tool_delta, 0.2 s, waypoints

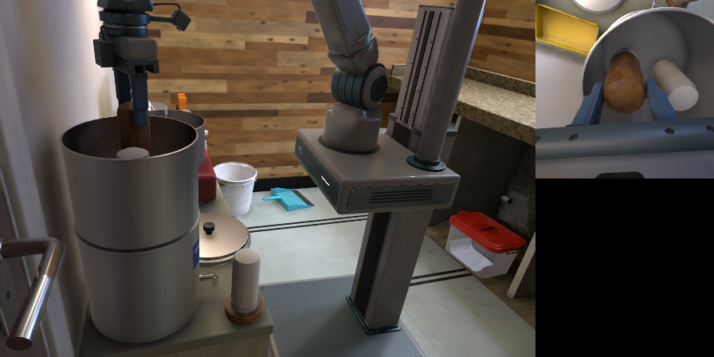R -207 188 596, -1 100 0, 65 0 -76, 49. Camera 1252, 3 44 90, 100 -7 0

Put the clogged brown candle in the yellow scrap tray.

R502488421500500533490
